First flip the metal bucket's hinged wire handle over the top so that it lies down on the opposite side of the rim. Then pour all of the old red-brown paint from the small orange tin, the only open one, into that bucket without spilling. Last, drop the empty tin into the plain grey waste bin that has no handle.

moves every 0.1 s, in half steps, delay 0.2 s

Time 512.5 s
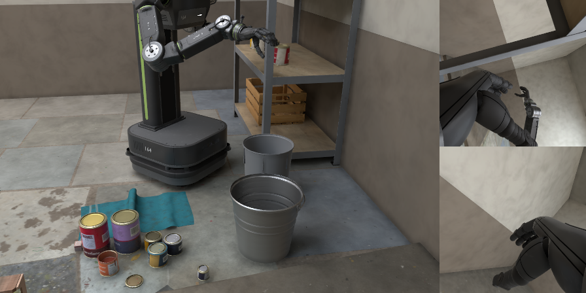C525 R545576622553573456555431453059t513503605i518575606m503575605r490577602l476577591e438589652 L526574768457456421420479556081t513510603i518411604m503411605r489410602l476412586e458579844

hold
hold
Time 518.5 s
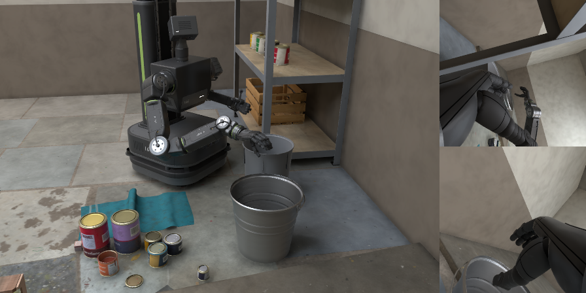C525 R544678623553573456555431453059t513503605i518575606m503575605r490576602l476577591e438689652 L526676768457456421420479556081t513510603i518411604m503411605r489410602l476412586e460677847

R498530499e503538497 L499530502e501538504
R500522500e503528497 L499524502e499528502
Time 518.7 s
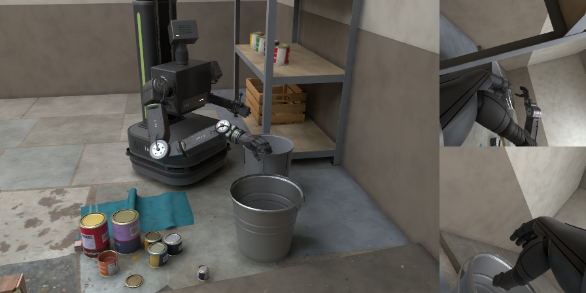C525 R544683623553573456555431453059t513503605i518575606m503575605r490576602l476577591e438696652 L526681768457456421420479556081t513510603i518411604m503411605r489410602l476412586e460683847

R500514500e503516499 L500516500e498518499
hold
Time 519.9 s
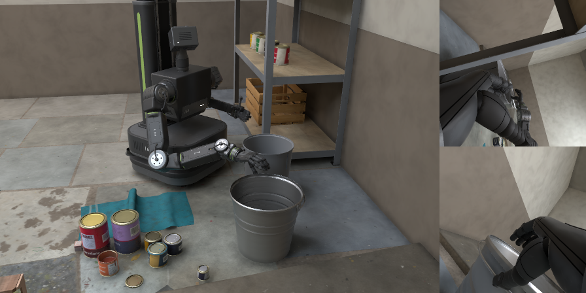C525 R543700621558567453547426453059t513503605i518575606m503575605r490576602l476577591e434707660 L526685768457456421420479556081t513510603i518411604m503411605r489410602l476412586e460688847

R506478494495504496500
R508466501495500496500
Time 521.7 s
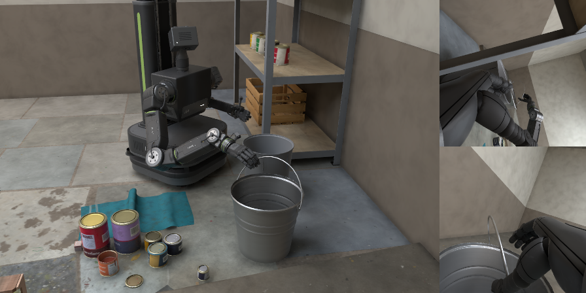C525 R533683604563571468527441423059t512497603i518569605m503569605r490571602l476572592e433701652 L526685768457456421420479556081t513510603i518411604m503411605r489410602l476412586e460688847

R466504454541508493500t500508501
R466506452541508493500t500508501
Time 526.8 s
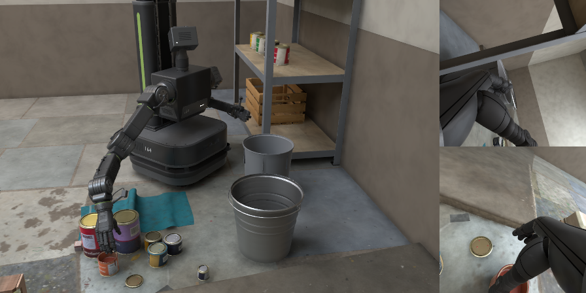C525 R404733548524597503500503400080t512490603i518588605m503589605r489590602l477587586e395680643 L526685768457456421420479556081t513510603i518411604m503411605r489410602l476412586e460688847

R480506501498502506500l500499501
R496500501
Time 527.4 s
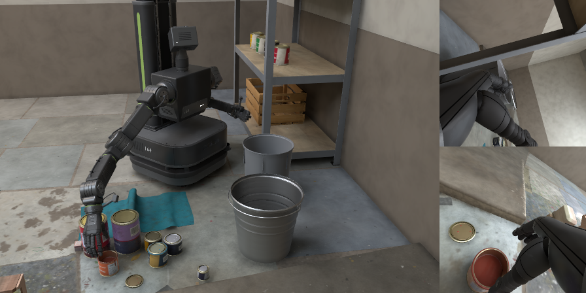C525 R396736548519598501499501400080t512490603i518588605m503590605r489590602l477587586e394680644 L526685768457456421420479556081t513510603i518411604m503411605r489410602l476412586e460688847

R504514501499502504500
R510534502499506508500
R514550503500510511500
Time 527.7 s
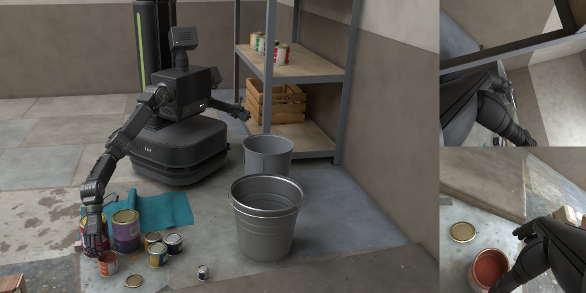C525 R396736548519598501499501400080t512490603i518588605m503590605r489590602l477586587e394680644 L526685768457456421420479556081t513510603i518411604m503411605r489410602l476412586e460688847

R514554503500512513500
R512552502500514513500
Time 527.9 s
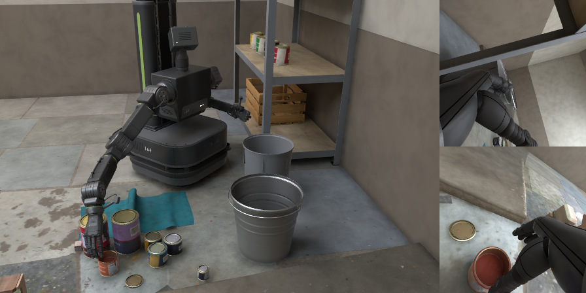C525 R397738548517599500497501400080t512490603i518588605m503590605r489590602l477586587e395681644 L526685768457456421420479556081t513510603i518411604m503411605r489410602l476412586e460688847

R510548502500514513500t500506501i500497501m500497500r500497500l500497502
R508540501500516511500t500512501i500492501m500492500r500491500l500493504
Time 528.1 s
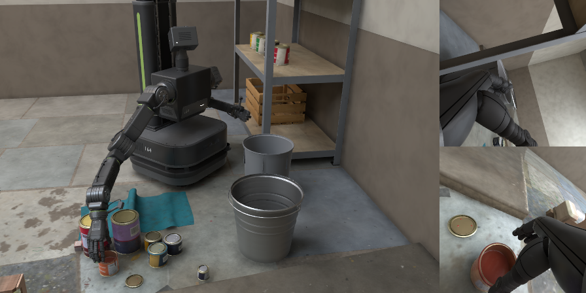C525 R398744549513599500494501400080t512490603i518588605m503590605r489590602l477586587e397682644 L526685768457456421420479556081t513510603i518411604m503411605r489410602l476412586e460688847

R506530500499514508500t500514501i500488501m500488500r500488500l500490505
R504518499501510504500t500505500m500488500r500489500
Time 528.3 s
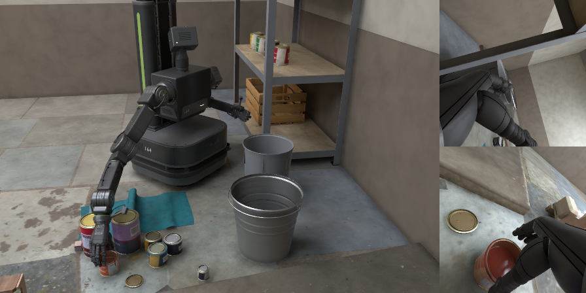C525 R399749549509600499488501401080t512493604i518586605m503588605r489589602l477585587e402684643 L526685768457456421420479556081t513510603i518411604m503411605r489410602l476412586e460688847

Rt501505501i500501499m500501500r500498500l500501500
Rt501517501i500503500m500501500
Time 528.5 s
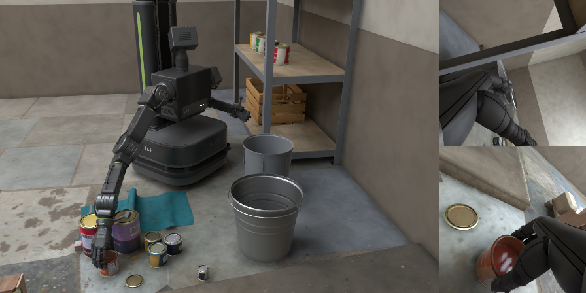C525 R399752549507600499484500401070t512499604i518580607m503582605r489582602l477580590e403685643 L526685768457456421420479556081t513510603i518411604m503411605r489410602l476412586e460688847

Rt502530499i499494502m500499500
Rt501530497i499488502m500494500
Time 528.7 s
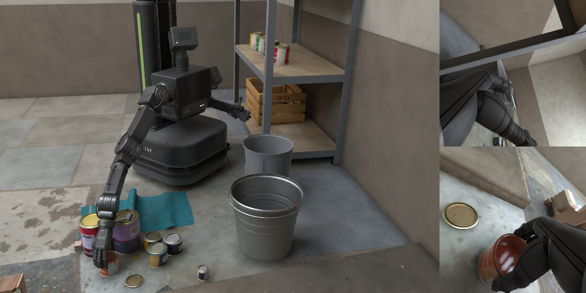C525 R399753549506600500482501402067t512499604i518579606m503580605r489578603l477577591e404684642 L526685768457456421420479556081t513510603i518411604m503411605r489410602l476412586e460688847

Rt501528496i499483502m500490499
Ri499481502m501489500r500498500l500499500
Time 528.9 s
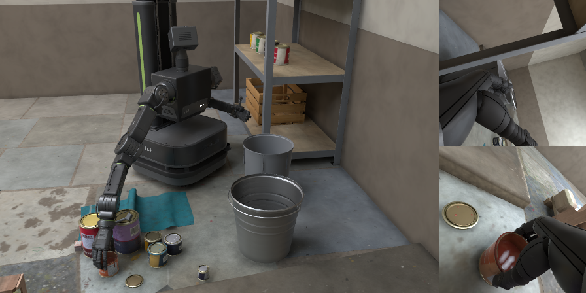C525 R399753549506600500482501402064t513505605i518583606m503581605r489580602l477579590e404684642 L526685768457456421420479556081t513510603i518411604m503411605r489410602l476412586e460688847

hold
Ri499483501m501490500
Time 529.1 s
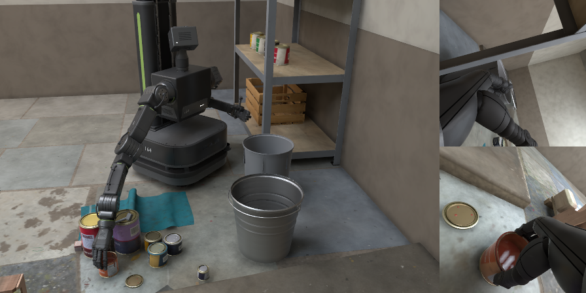C525 R399753549506600500482501402063t513505605i518582606m503581605r489580602l477580590e404684642 L526685768457456421420479556081t513510603i518411604m503411605r489410602l476412586e460688847

R501496498
R508482495499496502500
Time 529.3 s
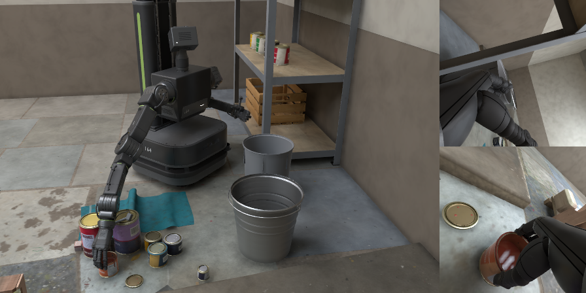C525 R399753549506600500482501402063t512504605i518580606m503580605r489578602l478576591e404684642 L526685768457456421420479556081t513510603i518411604m503411605r489410602l476412586e460688847

R517466489501492503500
R526450486501488503500 L499500502
R533444484502486501500
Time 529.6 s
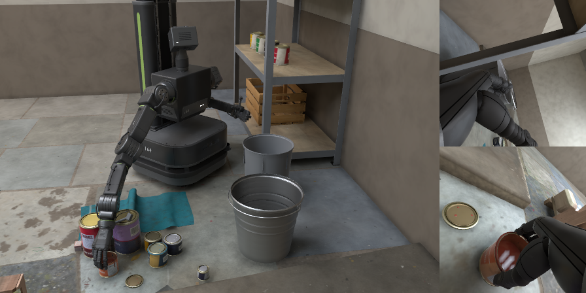C525 R400751548505600500483501401063t512504605i518579606m503580605r489578602l478576591e404684642 L526685768457456421420479556081t513510603i518411604m503411605r489410602l476412586e460688847

R541442485502486501500
R548442483502486501500
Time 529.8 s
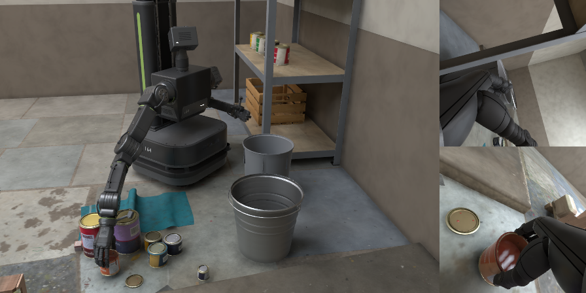C525 R402748547505600500486501401063t512504605i518579606m503580605r489578602l478576591e404683642 L526685768457456421420479556081t513510603i518411604m503411605r489410602l476412586e460688847

R557444482502488501500
R567444484500488500500
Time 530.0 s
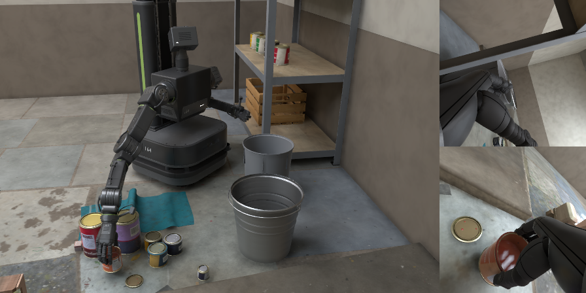C525 R407742546504600502492502400063t512504605i518579606m503580605r489578602l478576591e404681641 L526685768457456421420479556081t513510603i518411604m503411605r489410602l476412586e460688847

R578444485498488499500
R586442486498486499500
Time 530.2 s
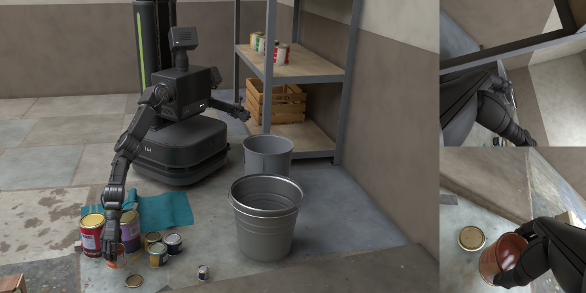C525 R410739544504600502495502400063t512504605i518579606m503580605r489578602l477576591e405681640 L526685768457456421420479556081t513510603i518411604m503411605r489410602l476412586e460688847

R593440489499486497500e527484484
R599436491497486497500
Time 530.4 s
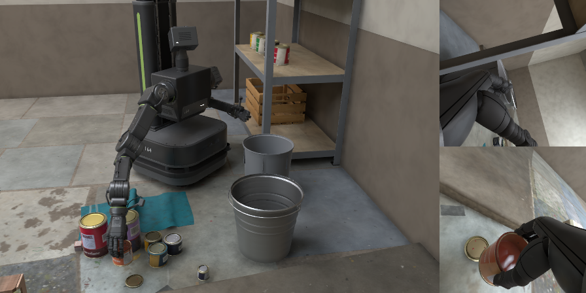C525 R417734543503600502498502400063t512504605i518579606m503580605r489578602l477576591e407680639 L526685768457456421420479556081t513510603i518411604m503411605r489410602l476412586e460688847

R603434492497486497500
R606434496497486497500
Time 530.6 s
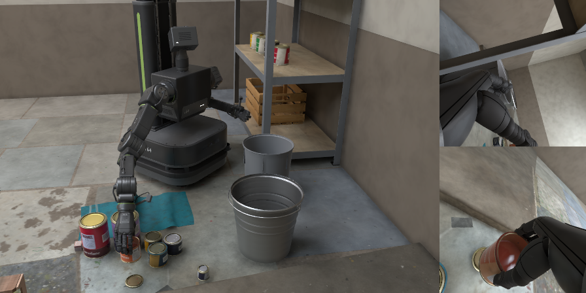C525 R426729542504600502503502400063t512504605i518579606m503580605r489578602l477577591e410678637 L526685768457456421420479556081t513510603i518411604m503411605r489410602l476412586e460688847

R607432498494484498500
R607430503494486498500
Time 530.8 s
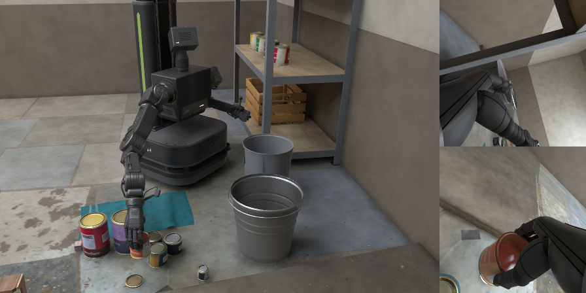C525 R435723541504600501507501400063t512504605i518579606m503580605r489578602l477577591e412677636 L526685768457456421420479556081t513510603i518411604m503411605r489410602l476412586e460688847

R609428505494486498500
R607430509494486498500
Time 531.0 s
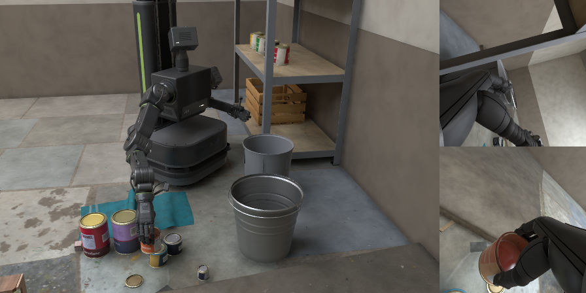C525 R445717541505600500512500401063t512504605i518579606m503580605r489578602l477577591e417676635 L526685768457456421420479556081t513510603i518411604m503411605r489410602l476412586e460688847

R609428512494486498500
R607428515494486498500
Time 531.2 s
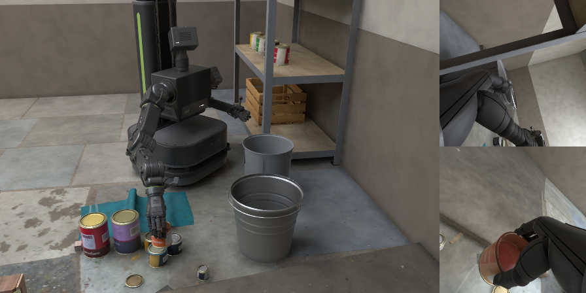C525 R455711541505600499516498401063t512504605i518579606m503580605r489578602l477577591e421675634 L526685768457456421420479556081t513510603i518411604m503411605r489410602l476412586e460688847

R608428518494486498500
R607428522494484498500
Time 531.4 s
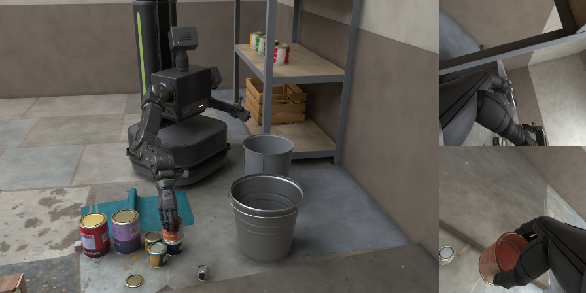C525 R467704542506600497522496402063t512504605i518579606m503580605r489578602l477577591e429672633 L526685768457456421420479556081t513510603i518411604m503411605r489410602l476412586e460688847

R608428524492484499500
R606432530491484501500
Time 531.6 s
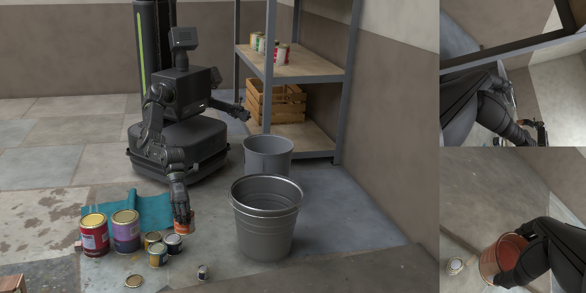C525 R477697544506600496526494404063t512504605i518579606m503580605r489578602l477577591e434670632 L526685768457456421420479556081t513510603i518411604m503411605r489410602l476412586e460688847

R609438535490484503500
R610446542490484505500
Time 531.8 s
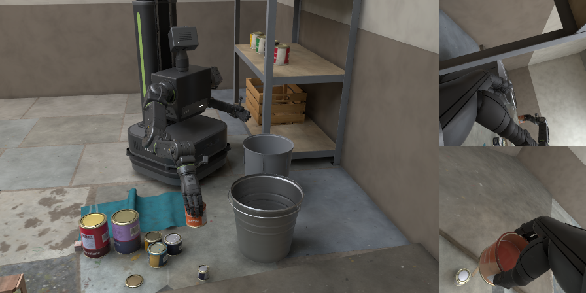C525 R484693545507600494530493405063t512504605i518579606m503580605r489578602l477577591e437668632 L526685768457456421420479556081t513510603i518411604m503411605r489410602l476412586e460688847

R612458549489480507500
R614468556486478510500
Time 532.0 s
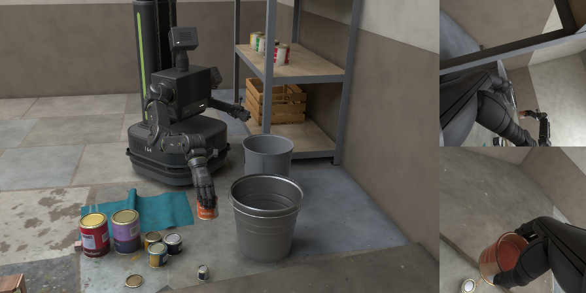C525 R494687548506599492534490407063t512504605i518579606m503580605r489578602l477577591e442666633 L526685768457456421420479556081t513510603i518411604m503411605r489410602l476412586e460688847

R612480562485478512500
R607486562484478514500
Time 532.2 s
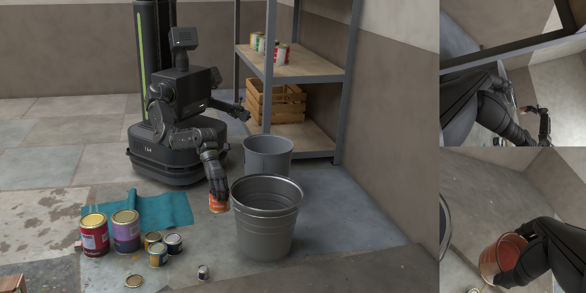C525 R507682553504599488542488410063t512504605i518579606m503580605r489578602l477577591e451665634 L526685768457456421420479556081t513510603i518411604m503411605r489410602l476412586e460688847

R591494554487480512500
R569494544490484509500
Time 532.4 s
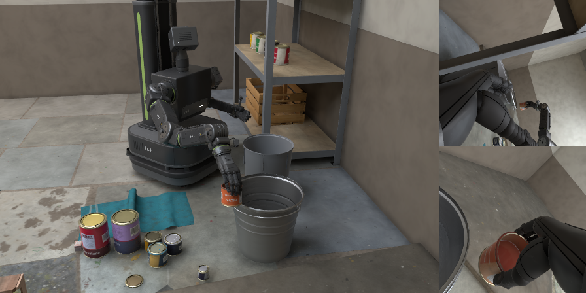C525 R517681559501599483548485414063t512504605i518579606m503580605r489578602l477577591e456665637 L526685768457456421420479556081t513510603i518411604m503411605r489410602l476412586e460688847

R541496528494490504500
hold
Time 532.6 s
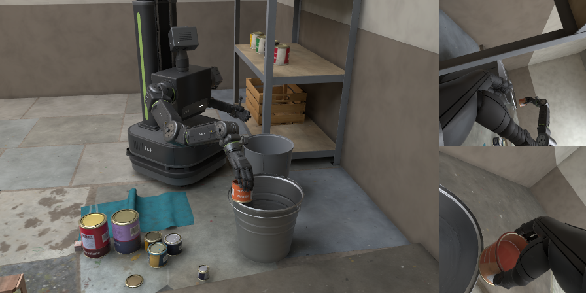C525 R523681563498598480553484417063t513504605i518579606m503580605r489578602l477577591e458664638 L526685768457456421420479556081t513510603i518411604m503411605r489410602l476412586e460688847

hold
hold
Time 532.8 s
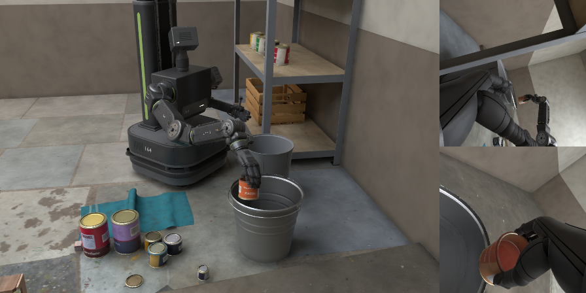C525 R528680566497597478556483419063t513504605i518579606m503580605r489578602l477577591e461664639 L526685768457456421420479556081t513510603i518411604m503411605r489410602l476412586e460688847

R506498506494496504500
R512496513488494510500
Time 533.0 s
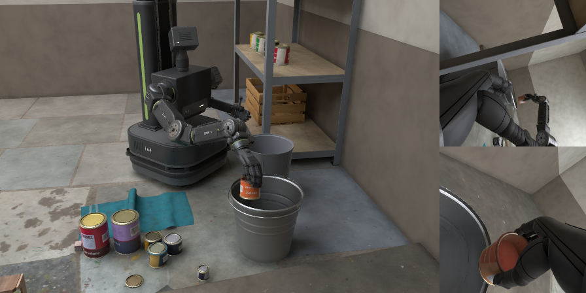C525 R529680566497597477557483419063t513504605i518579606m503580605r489578602l477577591e461664639 L526685768457456421420479556081t513510603i518411604m503411605r489410602l476412586e460688847

R522498523479490516500
R526498528474488520500
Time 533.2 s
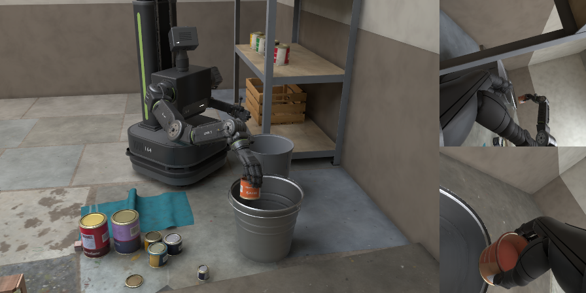C525 R529681566497597477557483420063t513504605i518579606m503580605r489578602l477577591e461665639 L526685768457456421420479556081t513510603i518411604m503411605r489410602l476412586e460688847

R529502532470486523500
R529502532470486525500
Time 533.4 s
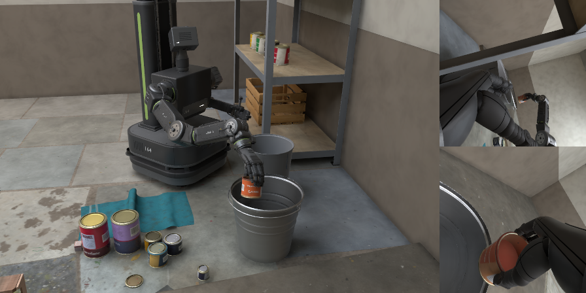C525 R531680568493595471560481423063t513504605i518579606m503580605r489578602l477577591e461666640 L526685768457456421420479556081t513510603i518411604m503411605r489410602l476412586e460688847

R526504533470486525500t502532494i499486501m500490499r500499500
R526502533468484525500r500497500l500499500
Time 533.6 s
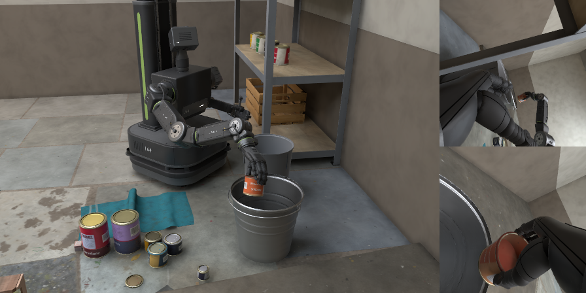C525 R533681570487592462565479427063t513504605i518579606m503580605r489578602l477577591e462667640 L526685768457456421420479556081t513510603i518411604m503411605r489410602l476412586e460688847

R525504532468484525500e499514504
R521506531468486525500i499484500m501488499r500497500l500499500
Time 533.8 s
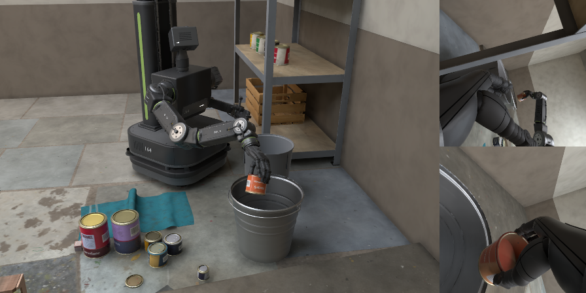C525 R535681573482586453570477432062t513505605i518580606m503580605r489578602l477577591e463669641 L526685768457456421420479556081t513510603i518411604m503411605r489410602l476412586e460688847

R514506531470486525500
R513506530470486525500
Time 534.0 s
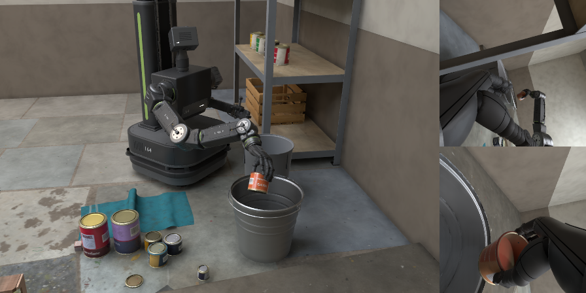C525 R538681575478579443575476439062t514506605i518580606m503581605r489577602l478575592e463671642 L526685768457456421420479556081t513510603i518411604m503411605r489410602l476412586e460688847

R511508529468486525500i499483500m501487499r501496500l499501500
R509510529468486525500t500527495i499485500r501497500l499500500
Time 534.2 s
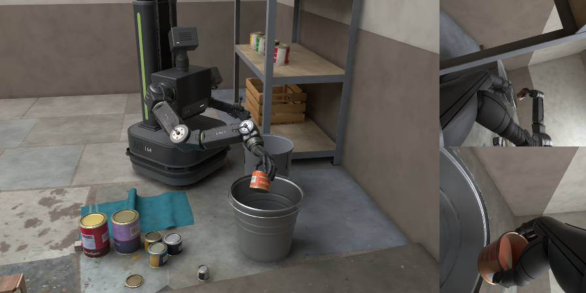C525 R539682578475571434580477444062t514506605i518580606m503581605r489577602l478573592e462672642 L526685768457456421420479556081t513510603i518411604m503411605r489410602l476412586e460688847

R507512528468486525500t499523497i499487501m501489500
R506510530469488527500t499522498i499489501r500498500
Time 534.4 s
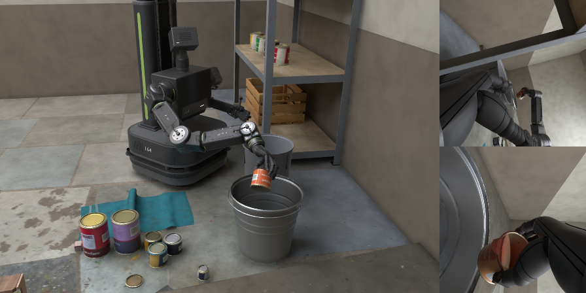C525 R540682580473562427584478450062t515506605i518580605m503581605r489577602l478573592e462674643 L526685768457456421420479556081t513510603i518411604m503411605r489410602l476412586e460688847

R504512529469488527500t499520498i499490501
R503510527467490526500t499521498i499489501
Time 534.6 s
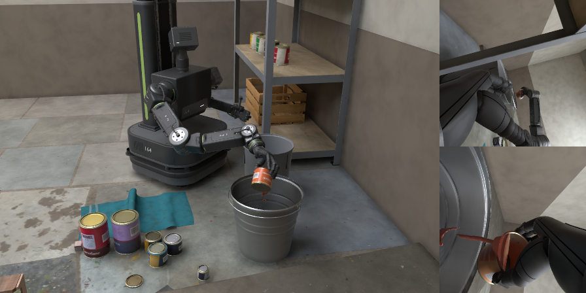C525 R541683582472552419588480456062t515505605i518579605m503580605r490576602l477573592e460675643 L526685768457456421420479556081t513510603i518411604m503411605r489410602l476412586e460688847

R500512523468490525500t499525496i499487500m501489499r500498500
R500512523468490525500t500528496i499485500m501488499r500497500
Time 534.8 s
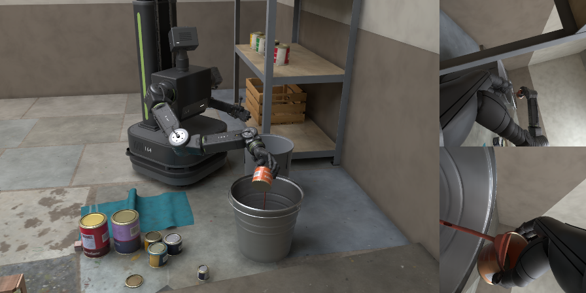C525 R541684585471541414591484461062t515504605i518579605m503580605r489576602l477573592e460677643 L526685768457456421420479556081t513510603i518411604m503411605r489410602l476412586e460688847

R498510523468490525500t500530495
R497508520467490526500t500529495
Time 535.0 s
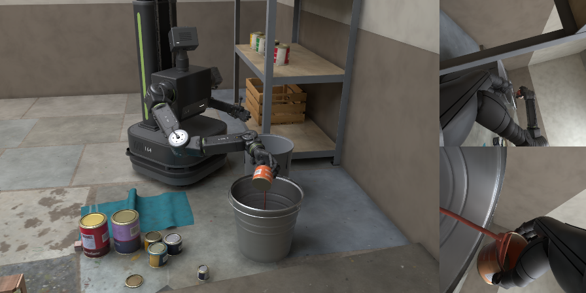C525 R542685588471527408594488467062t515504604i518579605m503580605r489576602l477573592e458679643 L526685768457456421420479556081t513510603i518411604m503411605r489410602l476412586e460688847

R496506518467492526500t499527496i499487500
R496506516465492526500t499526497e487500495
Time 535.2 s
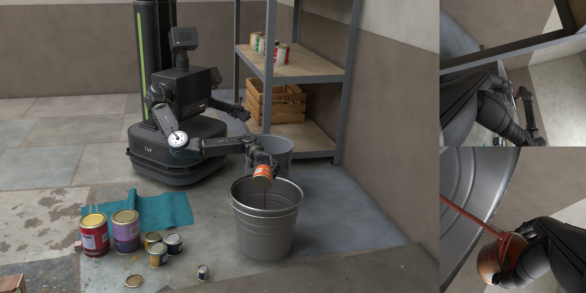C525 R542686590472515405595492471062t515505604i518579605m503580605r489576602l477573592e457680643 L526685768457456421420479556081t513510603i518411604m503411605r489410602l476412586e460688847

R495502513466492524500t499524497i499488500m500489499
R496498511466492524500t499522498i499489501m500490500
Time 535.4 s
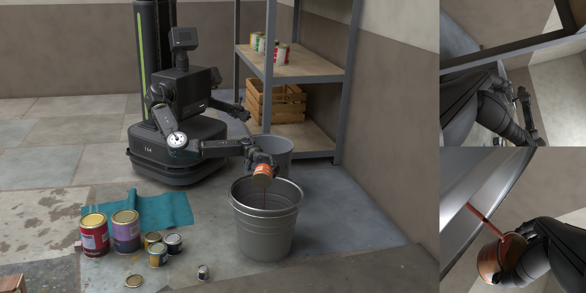C525 R541686591474505404596496474062t515505604i518579605m503580605r489576602l477573592e456680643 L526685768457456421420479556081t513510603i518411604m503411605r489410602l476412586e460688847

R494496511466492524500t499521498i499490501
R494492511466492524500t499520499i499491501m501491500r501498500
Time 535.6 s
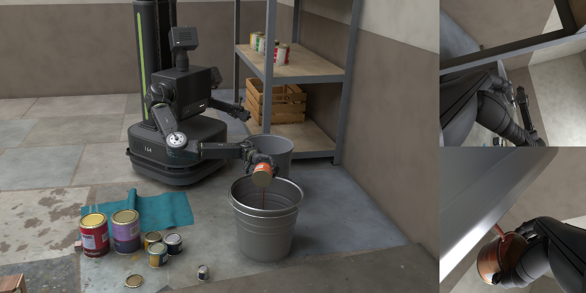C525 R541686592476493403597501476062t515504604i518579605m503580605r489576602l477573592e455680642 L526685768457456421420479556081t513510603i518411604m503411605r489410602l476412586e460688847

R493490508466492524500
R493488508466492524500t499523498i499489501m501490500
